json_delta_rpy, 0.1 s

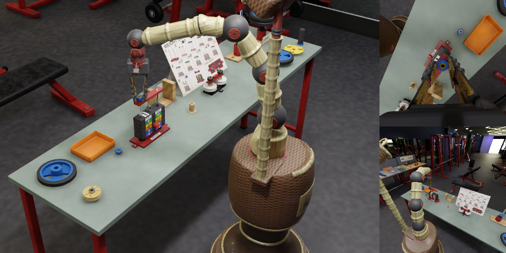R 572 248 252, 0 0 -100, 83 56 0, 31. Base. Camera -687 1802 1463, 44 -69 -57, -84 -54 1

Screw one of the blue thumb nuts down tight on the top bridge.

{"arm": {"position": {"x": -0.4, "y": 0.0, "z": -0.2}, "rotation": {"roll": 0.0, "pitch": 0.0, "yaw": -11.5}, "grip": 0.19}}
